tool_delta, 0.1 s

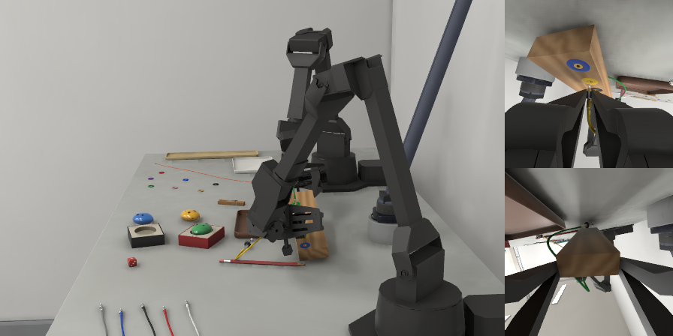R 99 452 1552, 4 18 -98, 99 -14 2, 60. L 86 467 1363, 38 39 84, -93 16 34, 6. Camera 527, -1 24 97, 100 2 0

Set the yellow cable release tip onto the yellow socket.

R500500500500500500496 L500500500500500500496
